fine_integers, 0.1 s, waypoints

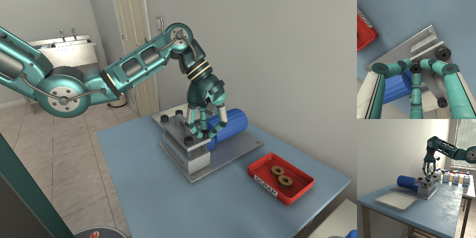R 499 302 134, 0 0 -100, -98 18 0, 19, tips 0 -18 152, 15 8 152, -15 9 152. Base. Camera 590 -107 435, -32 79 -52, 94 34 -6
49913,30243,13366,-20067,24138,32,1878,0,-1832,15219,1463,845,15215,-1546,893,15218,0,0,0

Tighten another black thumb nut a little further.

49948,30183,13465,-16284,26835,26,407,0,350,14056,-1065,-643,13486,989,-591,13452,-10,0,1
